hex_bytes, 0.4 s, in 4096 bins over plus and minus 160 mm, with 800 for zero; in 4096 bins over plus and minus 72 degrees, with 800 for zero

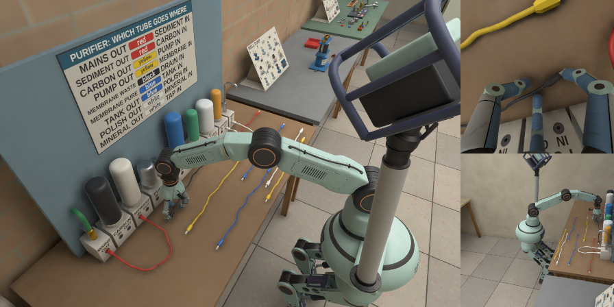R -221 948 701, -2 100 -4, -98 -3 -21, 48, tips 0 -21 147, 47 27 146, -18 11 146. Base. Camera 1766, 0 68 73, 100 0 0

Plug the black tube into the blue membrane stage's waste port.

800800800800800800CA58008B97F57F07F57FF86A7BE808800800800
